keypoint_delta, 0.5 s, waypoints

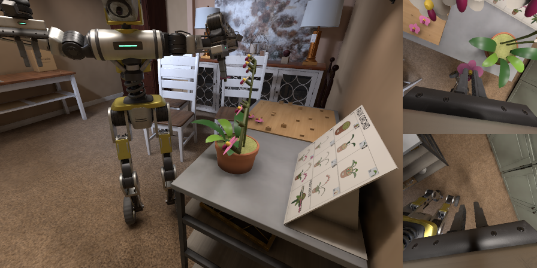R -531 78 632, 4 99 -14, -70 -7 -71, 19. L 101 154 858, 21 97 -10, -34 -2 -94, 10. Base. Camera 1244, 0 46 89, 100 0 0

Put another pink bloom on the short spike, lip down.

R500500500 L416490316593457490584456473 B500500500
